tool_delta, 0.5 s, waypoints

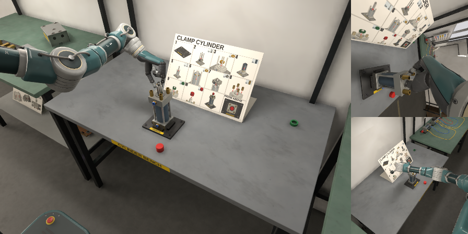R -102 575 828, 7 87 -49, 99 0 14, 2, tips 16 34 124, 16 58 126, 6 44 64, -10 42 57, -21 40 52. Base. Camera 771, -4 67 74, 100 6 0

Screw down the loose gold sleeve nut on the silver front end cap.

R499499501453500419506t500495500i500503500m500500502r500500501l500500500 B500500500
